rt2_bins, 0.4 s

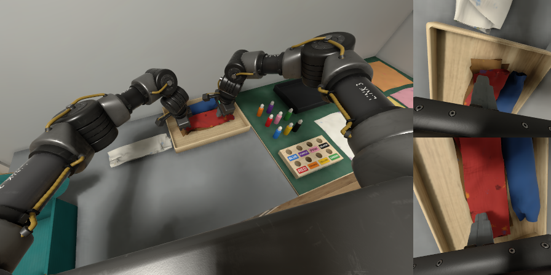R 645 -208 71, 22 11 -97, 96 14 24, 0. L 620 -38 72, 25 -9 -96, 96 14 24, 0. Base. Head -14 55. Camera 120 -18 673, 56 -14 -82, -24 -97 0

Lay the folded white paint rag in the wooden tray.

0 115 145 157 130 133 130 255 116 142 156 135 134 131 255 128 128 128 128 128
